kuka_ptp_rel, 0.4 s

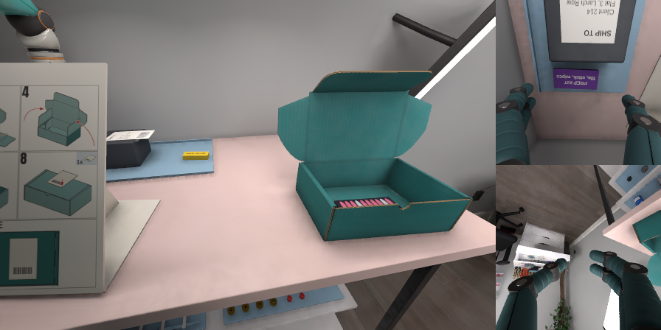R joints 76 72 -75 132 36 -74 -2, 492 -206 963, 70 0 -71, -1 100 -1, 33, tips 0 -26 146, 12 24 146, -12 25 147. L joints 70 114 -108 68 130 -60 9, 201 758 914, 0 1 -100, -60 -80 -1, 126, tips 0 75 145, 12 -74 146, -12 -73 147. Torso joints 481. Base. Head 45 28. Camera 172 64 1064, 63 62 -47, 71 -71 0

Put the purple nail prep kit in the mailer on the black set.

R: PTP_REL {A1 -0.03, A2 0.10, A3 0.02, A4 0.11, A5 -0.03, A6 0.01, A7 0.04}
R: GRIP(33.1)
L: PTP_REL {A1 -6.85, A2 -8.39, A3 -4.54, A4 -5.24, A5 11.00, A6 8.08, A7 -5.77}
